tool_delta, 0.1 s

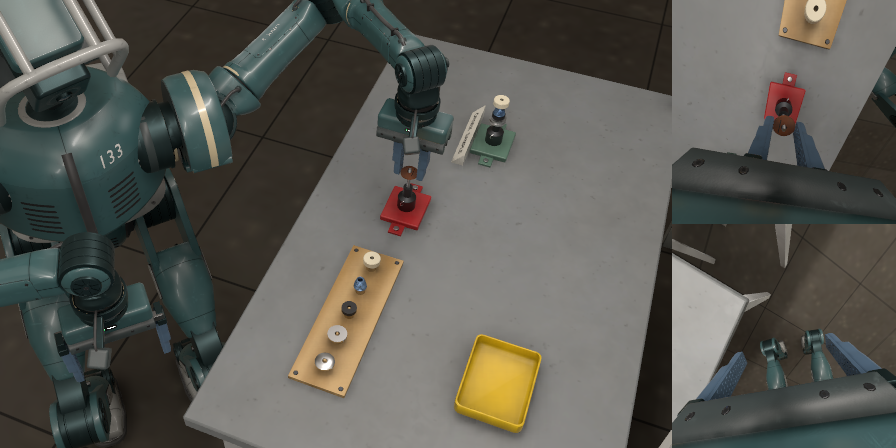R -292 955 581, 0 100 0, -92 0 -38, 110. L 128 943 936, 0 100 1, -93 -1 38, 29. Base. Camera 1046, 0 76 65, 100 0 0

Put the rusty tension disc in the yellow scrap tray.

L510491473500501493472
